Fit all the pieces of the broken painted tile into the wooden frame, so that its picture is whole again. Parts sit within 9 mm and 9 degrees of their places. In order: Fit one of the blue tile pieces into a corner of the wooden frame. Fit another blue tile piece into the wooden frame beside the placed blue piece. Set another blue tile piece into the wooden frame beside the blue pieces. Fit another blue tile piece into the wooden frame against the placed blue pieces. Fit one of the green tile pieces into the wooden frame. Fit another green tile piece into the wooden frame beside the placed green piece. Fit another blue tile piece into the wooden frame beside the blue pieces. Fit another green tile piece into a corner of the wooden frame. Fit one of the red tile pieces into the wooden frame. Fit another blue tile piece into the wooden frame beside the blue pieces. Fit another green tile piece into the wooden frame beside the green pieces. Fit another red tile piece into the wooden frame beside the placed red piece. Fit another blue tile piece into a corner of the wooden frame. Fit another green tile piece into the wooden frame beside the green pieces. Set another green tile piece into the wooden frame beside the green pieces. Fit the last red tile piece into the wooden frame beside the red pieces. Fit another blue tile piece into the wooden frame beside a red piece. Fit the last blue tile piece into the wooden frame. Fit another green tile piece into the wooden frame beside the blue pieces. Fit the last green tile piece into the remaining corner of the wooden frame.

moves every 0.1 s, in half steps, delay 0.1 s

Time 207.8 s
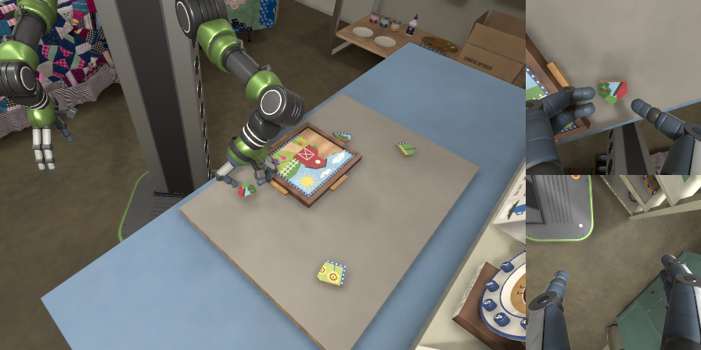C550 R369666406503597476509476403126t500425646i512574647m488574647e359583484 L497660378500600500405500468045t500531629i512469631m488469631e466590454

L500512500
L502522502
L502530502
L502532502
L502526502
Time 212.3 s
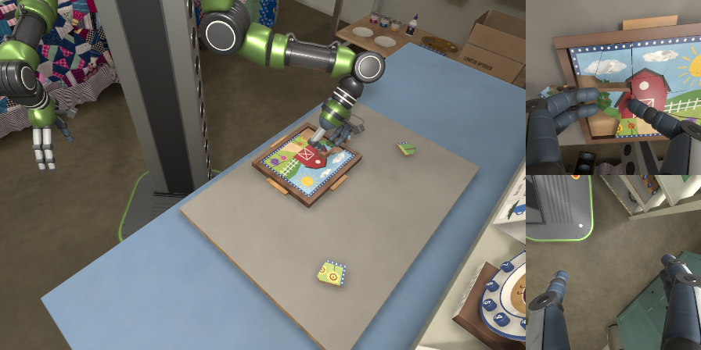C550 R369666406503597476509476403126t500425646i512574647m488574647e359583484 L552660415500600500420500440036t500526629i512474631m488474630e482591440

hold
hold
L500502500500498500500
L500506500
L500510500
L500514500500498500500
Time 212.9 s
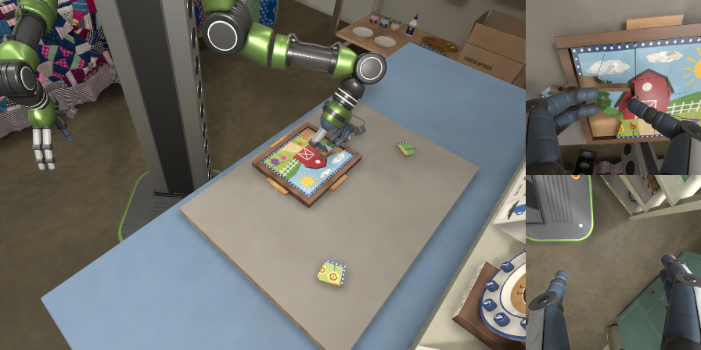C550 R369666406503597476509476403126t500425646i512574647m488574647e359583484 L552661415500600500420500440036t500526629i512474631m488474630e483591440

L500514500
L498512500
L498508500
L498506498
L496504496
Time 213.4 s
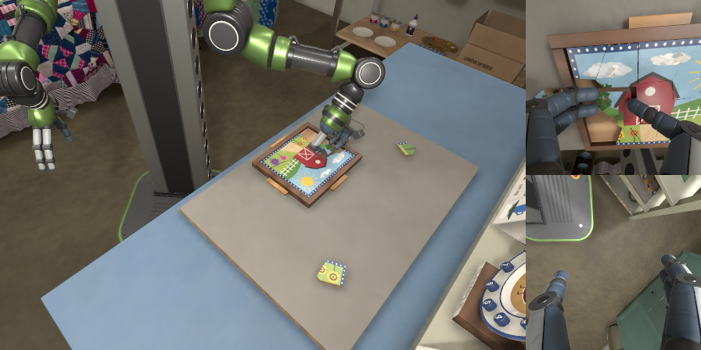C550 R369666406503597476509476403126t500425646i512574647m488574647e359583484 L552664414499600500421500439036t500526629i512474631m488474630e483591440

L496502494
L494500492
L494500492
hold
hold
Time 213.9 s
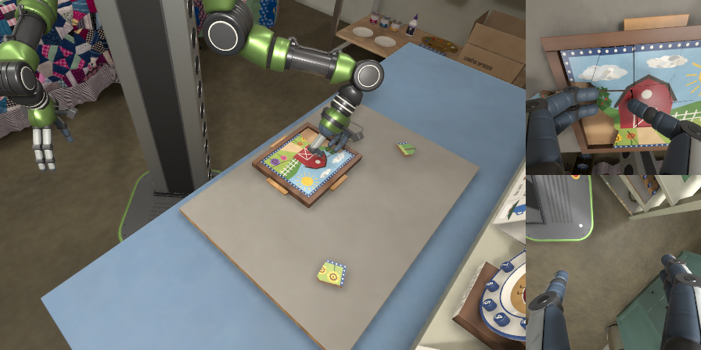C550 R369666406503597476509476403126t500425646i512574647m488574647e359583484 L551665413500600500421500439036t500526629i512474631m488474630e483591440

hold
Lt500492497i500507498m500506498
Lt500497499i500502499m500502499
Lt500501500i500499500m500499500
Lt500502500i500498500m500498500
Lt500503500i500497500m500497500
hold
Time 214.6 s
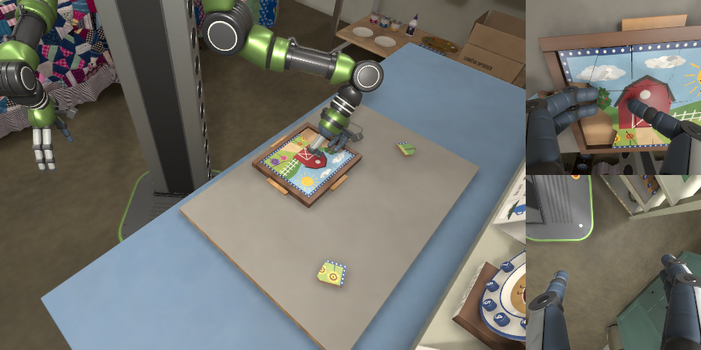C550 R369666406503597476509476403126t500425646i512574647m488574647e359583484 L551665413499600500421500439037t500527629i512473631m488473630e483591440

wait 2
L500498500
L500492500
L502484502500498500500
L508476512500486500500t500501500
L522470528500470500500
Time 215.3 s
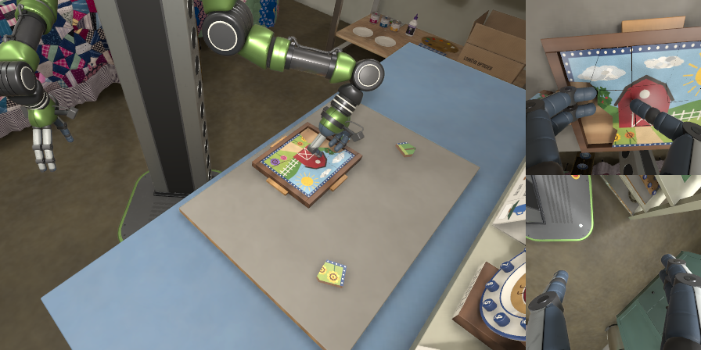C550 R369666406503597476509476403126t500425646i512574647m488574647e359583484 L552663413500600500421500439042t500529629i512471631m488471630e483591440

L543474554500444500500
L565480577500420498500t500500501
L573494587500410500500
L569504583500414500500
L551508561500438500500
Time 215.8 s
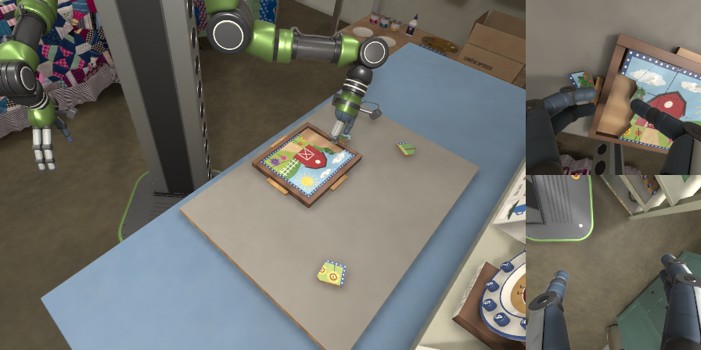C550 R369666406503597476509476403126t500425646i512574647m488574647e359583484 L562659425500600500456500410042t500530630i512471631m488471630e485591442

L532506538500462498500
L512504516502482498500
hold
hold
hold
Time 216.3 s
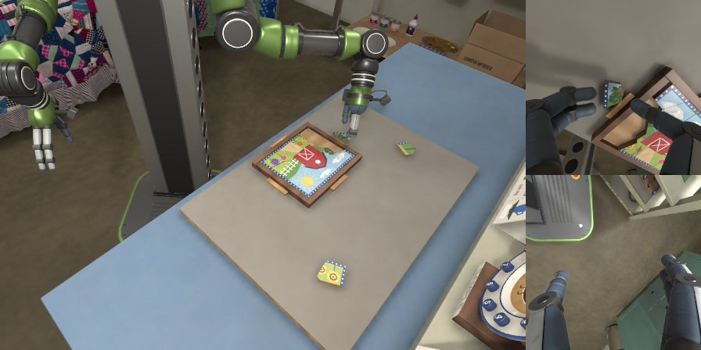C550 R369666406503597476509476403126t500425646i512574647m488574647e359583484 L570660433500600500486500401042t500530630i512471631m488471630e488590443

hold
L498510502500500500500t500495500i500504500m500504500
L498522504500498500500i500505500m500505500
L498530504500496500500t500495500i500505500m500505500
L500532502500494500500t500498499i500502500m500501500
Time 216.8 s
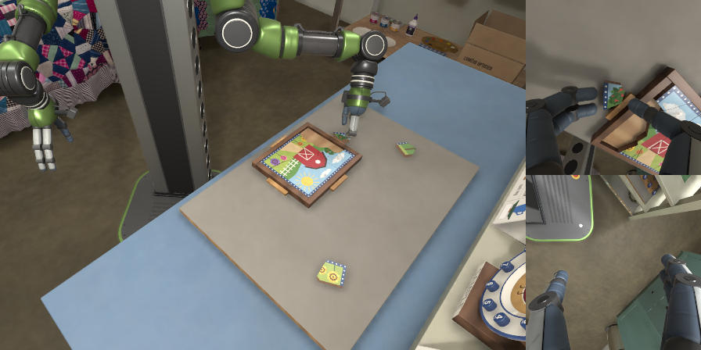C550 R369666406503597476509476403126t500425646i512574647m488574647e359583484 L569663434500600500486500401035t500526630i512474631m488474630e488590443

L500526502t500495498i500504499m500503499
L500518500t500499500i500501500m500501500
L498510500
Lt500502501
hold
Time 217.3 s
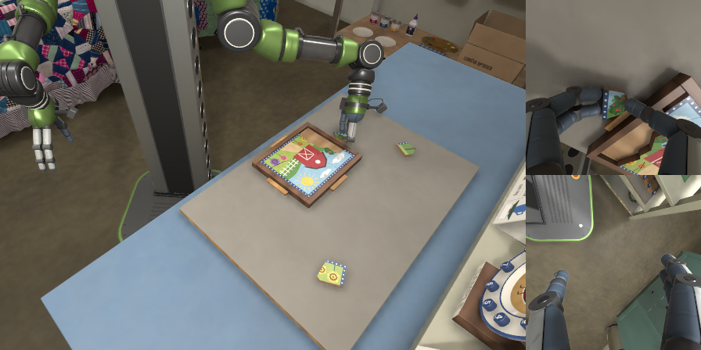C550 R369666406503597476509476403126t500425646i512574647m488574647e359583484 L569668434499600500489500401029t500523629i512477630m488476630e489590443

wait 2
L500498500i500504500m500504500
L500498498i500505500m500505500
Li500505500m500505500
Li500505500m500505500
Lt500498499i500501499m500501499
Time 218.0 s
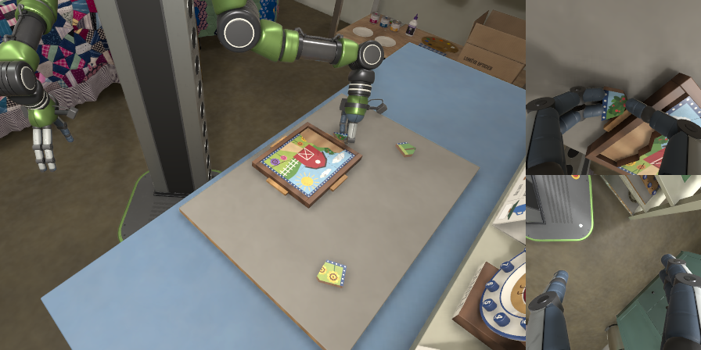C550 R369666406503597476509476403126t500425646i512574647m488574647e359583484 L570668434500600500489500401026t500524630i512482631m488481631e489590443

Lt500495498i500502499m500502499
Lt500495498
Lt500495498i500504498m500503498
L498498500t500495498m500504498
L498496500i500505498m500505498
L498488500t500494498
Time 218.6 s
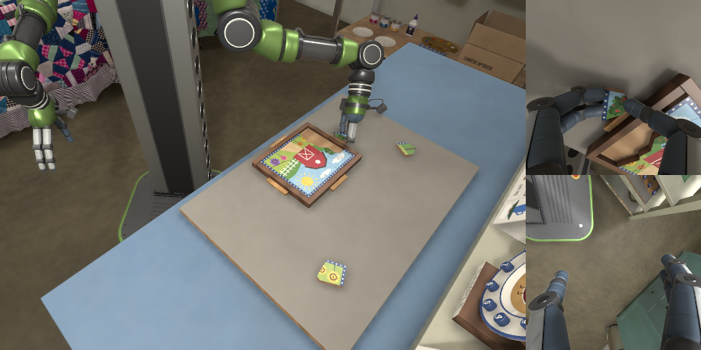C550 R369666406503597476509476403126t500425646i512574647m488574647e359583484 L570668434500600500489500401023t500521628i512482631m488481630e489590443

L498478500t500493497i500506497
L496466496500504500500m500506498
L492456490500512500500t500492496i500507497m500507497
L482460472500532500500
L471470454500556500500
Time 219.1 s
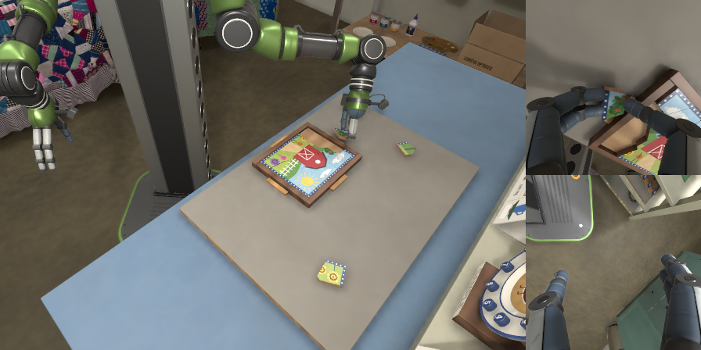C550 R369666406503597476509476403126t500425646i512574647m488574647e359583484 L569662433500600500486500401023t500521629i512482630m488481630e487591443

L463488436500576500500t500490495i500508496m500508496
L459500432498584500500
L467508446498568500500
L478508466498544502500
L490504484500520502500
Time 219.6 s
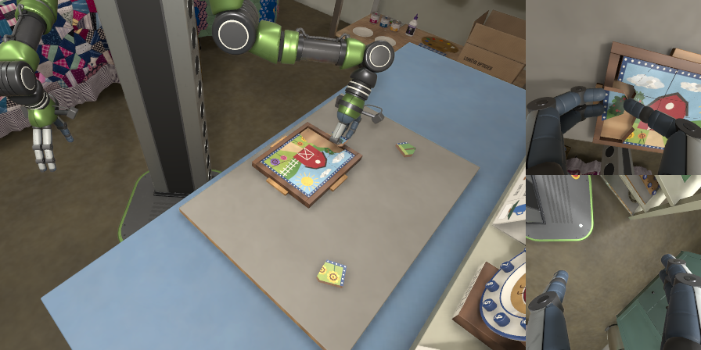C550 R369666406503597476509476403126t500425646i512574647m488574647e359583484 L561660419500600500436500424023t500521629i512482630m488481630e488590441

hold
hold
hold
L500502502500496500500
L502506502500492500500
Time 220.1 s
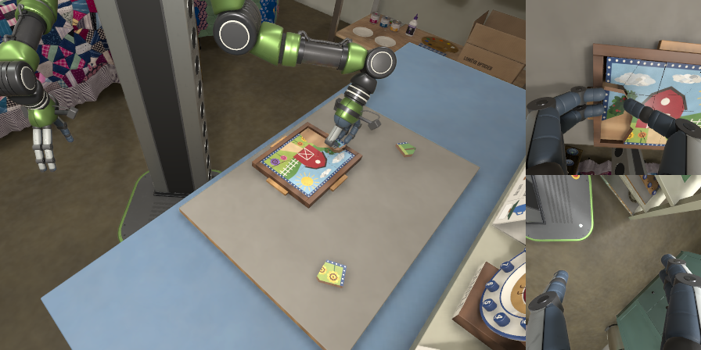C550 R369666406503597476509476403126t500425646i512574647m488574647e359583484 L561660418499600500432500427023t500521629i512482630m488481630e488590440

L502510502
L502512502
L500512502
L498512502
L498510500
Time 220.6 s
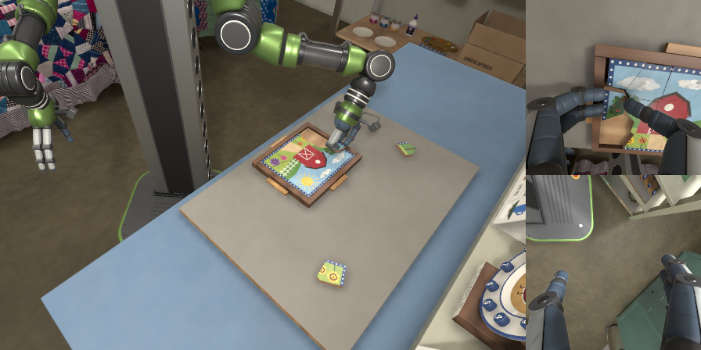C550 R369666406503597476509476403126t500425646i512574647m488574647e359583484 L561663418499600500434500425023t500521629i512482630m488481630e489590440

L498508496
hold
L498502496
L498500498
hold
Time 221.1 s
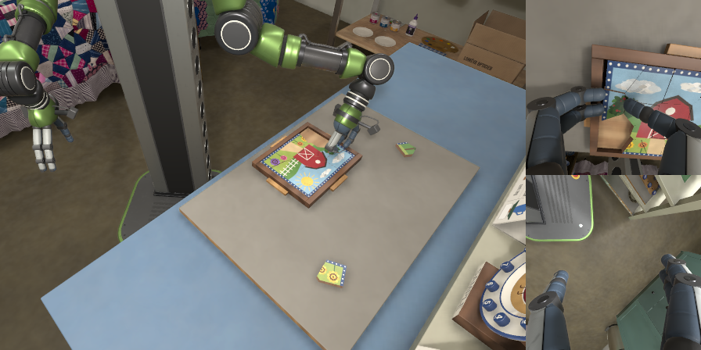C550 R369666406503597476509476403126t500425646i512574647m488574647e359583484 L561665418499600500434500425023t500521629i512482630m488481630e489590440

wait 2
Lt500492496i500506497m500506497
Lt500497499i500502499m500502499
Lt500501500i500499500m500499500
Lt500502500i500498500m500498500
Lt500504500i500496500m500496500
Lt500505500i500495500m500495500
Lt500510502i500489500m500489500
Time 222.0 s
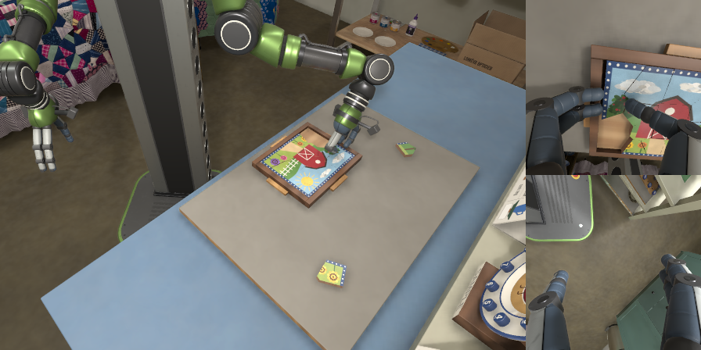C550 R369666406503597476509476403126t500425646i512574647m488574647e359583484 L561665418499600500434500425028t500524629i512479631m488479630e489590440

Lt500509502i500490500
Lt500508502
Lt500506502
Lt500505502
Lt500505502
hold
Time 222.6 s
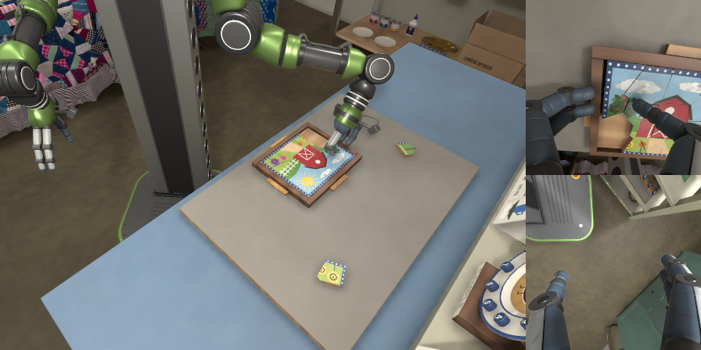C550 R369666406503597476509476403126t500425646i512574647m488574647e359583484 L561664418499600500434499425048t500534631i512469631m488469631e489590440

L498496500t500504501
L500488500500498498500
L510478502500492498500
L528468504500484500500t500497498
L562468509500466500500t500495498
L594476511500448500500
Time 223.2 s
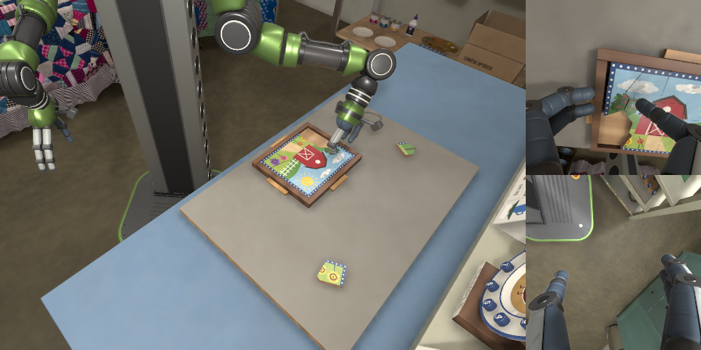C550 R369666406503597476509476403126t500425646i512574647m488574647e359583484 L563661418500600500437500422051t500537631i512469631m488469631e490590440

L624486515500432500500
L642494518500424500500
L648498518500422500500
L646502518500424498500
L630506515500432498500
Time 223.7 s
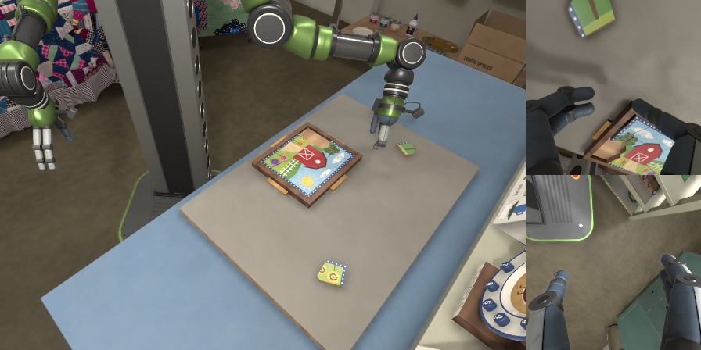C550 R369666406503597476509476403126t500425646i512574647m488574647e359583484 L590658421499600500483500401047t500533630i512469631m488469631e509585441

L606508513500444498500
L570506511502462498500
L540506506502478496500
hold
hold
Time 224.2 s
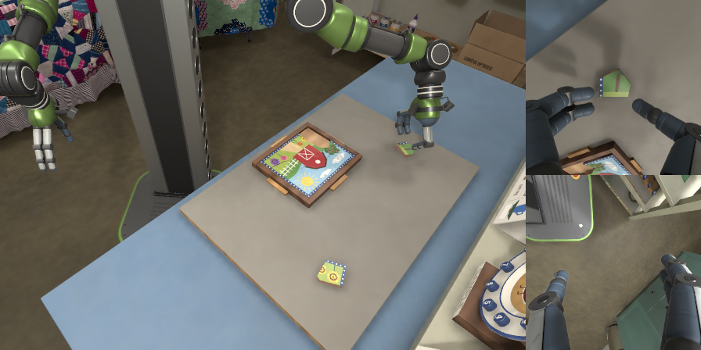C550 R369666406503597476509476403126t500425646i512574647m488574647e360583484 L612660424499600500522500403047t500533630i512469631m488469631e527575442

L498498500
hold
hold
L498510502
L498522502
L498530502500498500500
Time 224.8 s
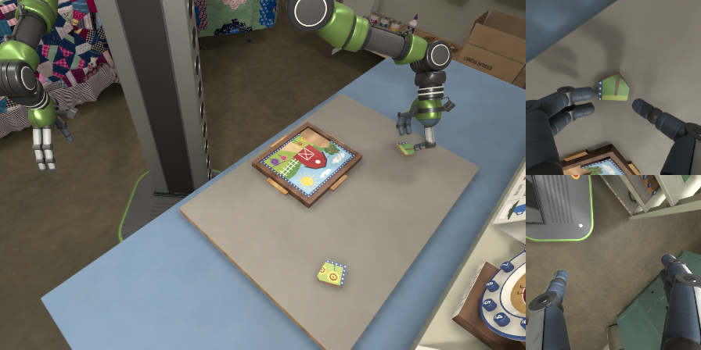C550 R369666406503597476509476403126t500425646i512574647m488574647e359583484 L613661424500600500523500403047t500533630i512469631m488469631e528574441

L498530502
L498524502
L498518502
L498510500
L498502500
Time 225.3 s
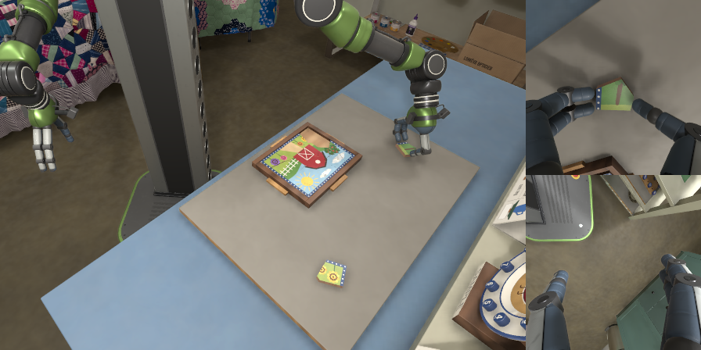C550 R369666406503597476509476403126t500425646i512574647m488574647e360583484 L613668424500600500524500403047t500533630i512469631m488469631e532571442

hold
hold
hold
hold
hold
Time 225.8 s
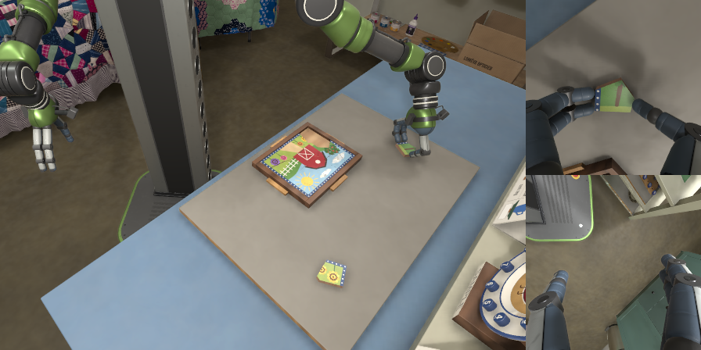C550 R369666406503597476509476403126t500425646i512574647m488574647e360583484 L613668424500600500524500403047t500533630i512469631m488469631e532572442

hold
L498496500
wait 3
Lt500495500i500505500m500505500
hold
Lt500495500i500505500m500505500
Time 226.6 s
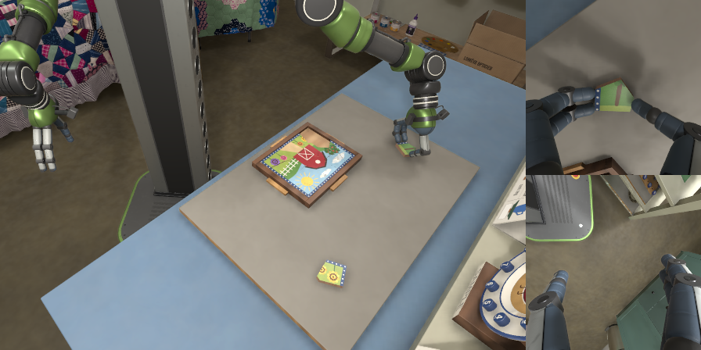C550 R369666406503597476509476403126t500425646i512574647m488574647e360583484 L613668424500600500524500403043t500530630i512471631m488471631e532572441

Lt500499500i500501500m500501500
Lt500496498i500503499m500503499
Lt500496498
Lt500494498i500505499m500505499
Li500505498m500505498
Lt500494498
Lt500493498i500506498m500506498
Lt500493497
hold
Lt500491496i500507497m500507497
L498498500
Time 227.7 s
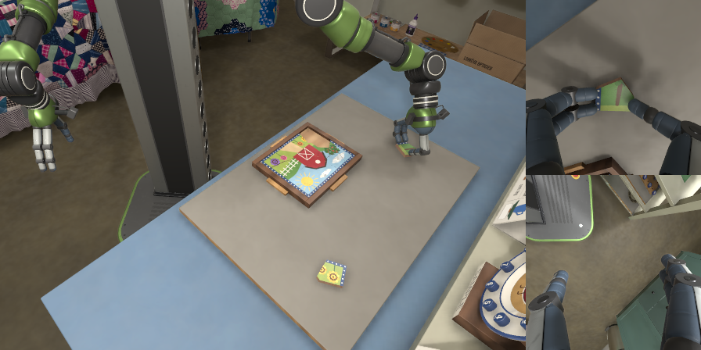C550 R369666406503597476509476403126t500425646i512574647m488574647e359583484 L613668424500600500524500403038t500527629i512472631m488472631e532572442

L498492500
L498484500t500490496i500509497m500509497
L496472500
L492458500500502500500
L476454502500510500500
L450458503500522500500
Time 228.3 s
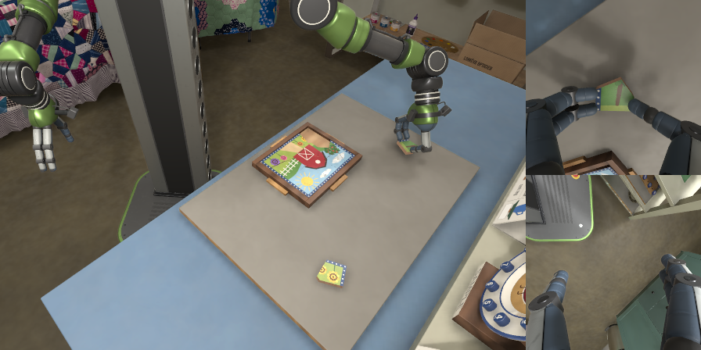C550 R369666406503597476509476403126t500425646i512574647m488574647e360583484 L612664424500600500524500403038t500527629i512472631m488472631e528574441

L414472505500536500500
L378486505500552500500
L354494504500564502500
L340498504500570502500
L336500504500574502500
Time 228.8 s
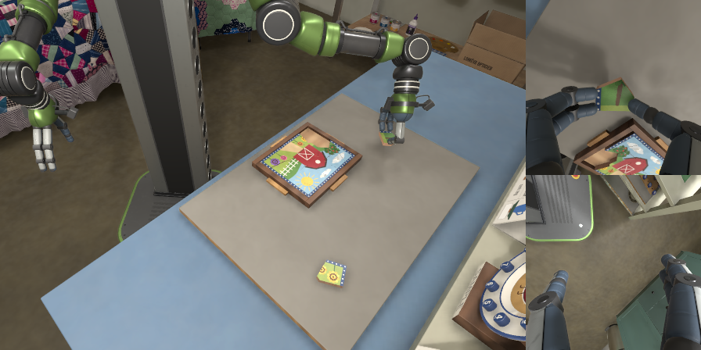C550 R369666406503597476509476403126t500425646i512574647m488574647e359583484 L592658425501600500493500400038t500527629i512473631m488472631e508585442

L336504504500574502500
L348506502498570502500
L368510503498562502500
L400510503500548502500
L436510501500530502500
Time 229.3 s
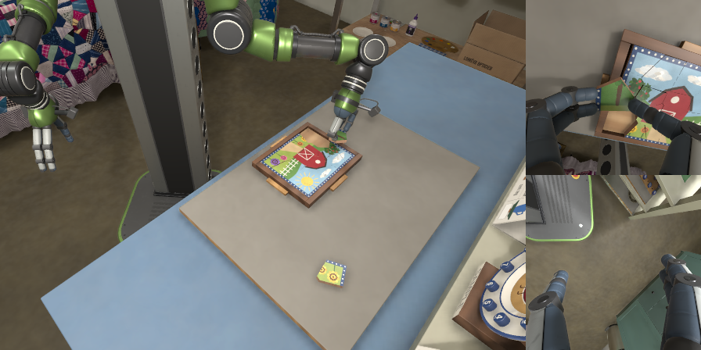C550 R369666406503597476509476403126t500425646i512574647m488574647e359583484 L555659426501600500439500421038t500527629i512473631m488472631e479591442

L468506502500516502500
L488504500
hold
hold
hold
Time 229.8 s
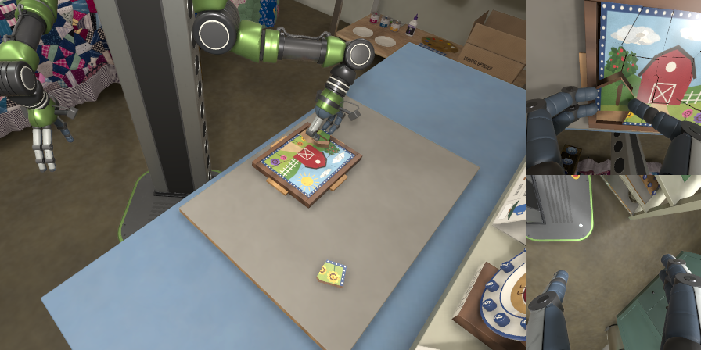C550 R369666406503597476509476403126t500425646i512574647m488574647e359583484 L549660426500600500431500427038t500527629i512473631m488472631e476591442

L500502502
L498506502
L498510502
L498514502
L500514500
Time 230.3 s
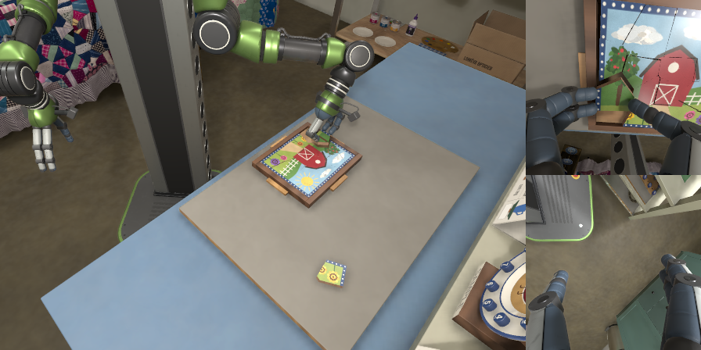C550 R369666406503597476509476403126t500425646i512574647m488574647e359583484 L549661426500600500431500427038t500527629i512473631m488472631e476591442

L500512500
L500510498
L500508496
L500506494
L500502494
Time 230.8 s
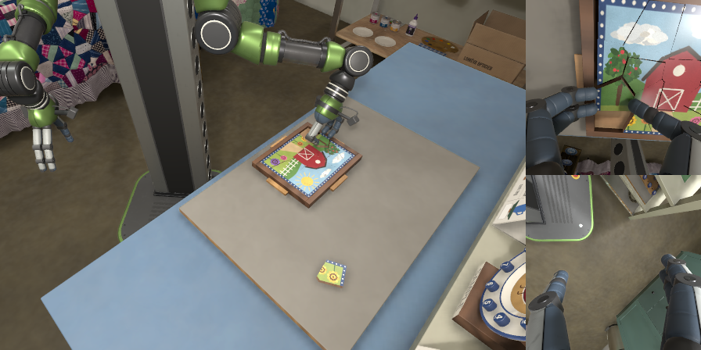C550 R369666406503597476509476403126t500425646i512574647m488574647e359583484 L549664425500600500431500427038t500527629i512473631m488472631e477591442

hold
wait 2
Lt500494498i500505499m500505499
Lt500499500i500501500m500501500
Lt500502500i500498500m500498500
Lt500503500i500497500m500497500
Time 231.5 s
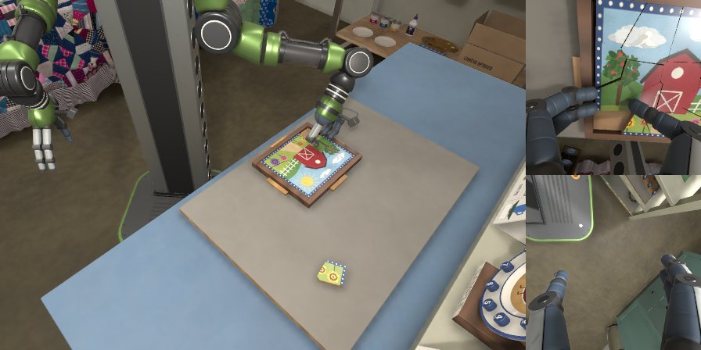C550 R369666406503597476509476403126t500425646i512574647m488574647e359583484 L550664425500600500431500427038t500528629i512472631m488472631e477591442

Lt500504500i500496500m500496500
Lt500503500
hold
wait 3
L500496500t500501501
L500488500
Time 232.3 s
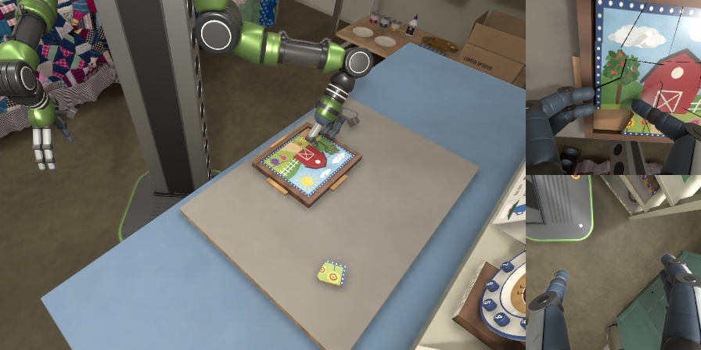C550 R369666406503597476509476403126t500425646i512574647m488574647e359583484 L549664425500600500431500427046t500532629i512469631m488469631e477591442

L500480494
L498472480
L497470452
L495472416
L495480382500498500500
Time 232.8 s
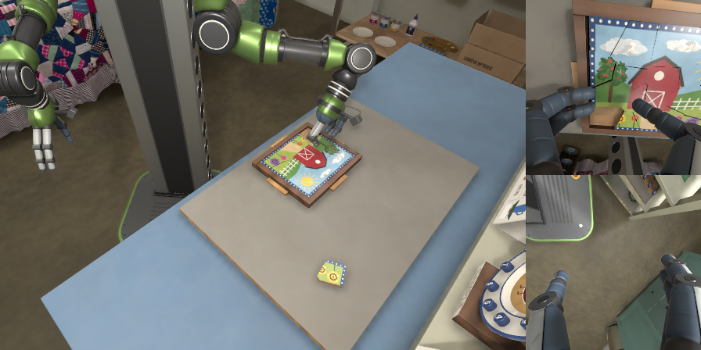C550 R369666406503597476509476403126t500425646i512574647m488574647e359583484 L549659417500600500431500427047t500533630i512469631m488469631e477591441

L496490358500494500500
L494496346500490500500
L492498340498488500500
L492498338498484500500
L492498338496480500500
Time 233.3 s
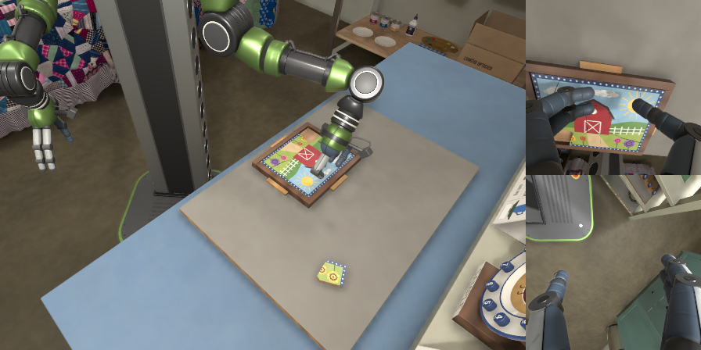C550 R369666406503597476509476403126t500425646i512574647m488574647e359583484 L548658386500600501436501423047t500533630i512469631m488469631e482591438

L492500338498476500500
L494500340498474500500
L494500340498472500500
L494500340496468500500
L494504352496468498500
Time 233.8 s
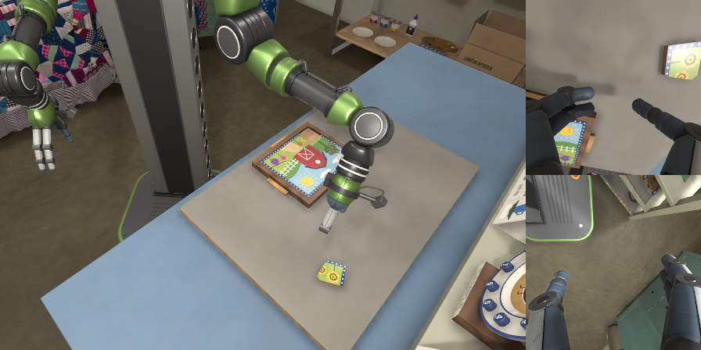C550 R369666406503597476509476403126t500425646i512574647m488574647e359583484 L547658350499600501452501412047t500533630i512469631m488469631e493588425

L493506372498472498500
L495508406498478498500
L497506442498486500500
L498504474498492500500
hold
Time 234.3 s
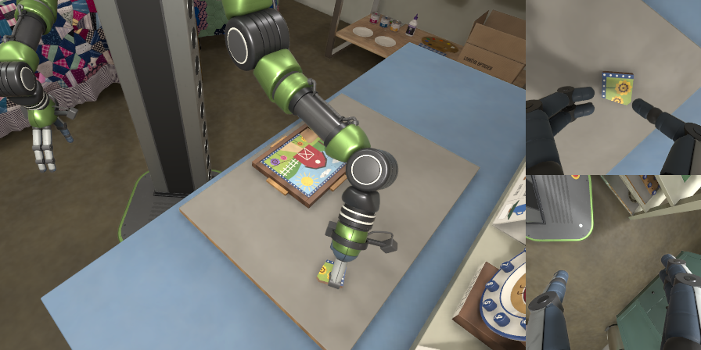C550 R369666406503597476509476403126t500425646i512574647m488574647e359583484 L545660326499600501468500405047t500533630i512469631m488469631e500581408

L500500500
hold
hold
hold
L500508500
L498520502500498500500
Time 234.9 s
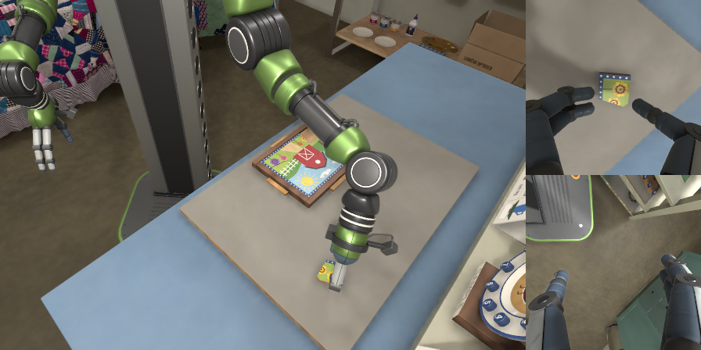C550 R369666406503597476509476403126t500425646i512574647m488574647e359583484 L546660325500600500469500405047t500533630i512469631m488469631e500581408

L498530502
L498532502
L500526502
L500518502
hold
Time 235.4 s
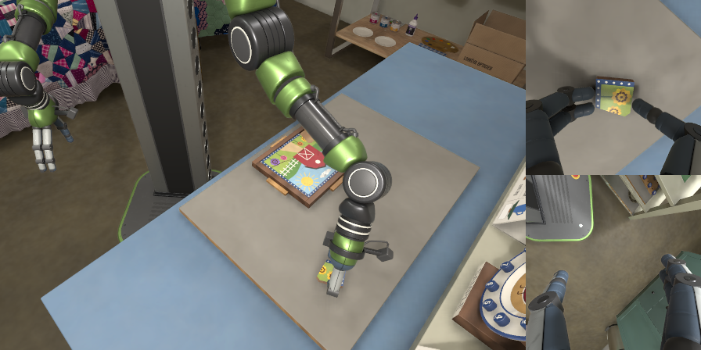C550 R369666406503597476509476403126t500425646i512574647m488574647e359583484 L546667325499600500470500405047t500533630i512469631m488469631e502580406

hold
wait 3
Lt500496500i500505500m500505500
L498500502
Lt500495500i500505500m500505500
Lt500499500i500501500m500501500
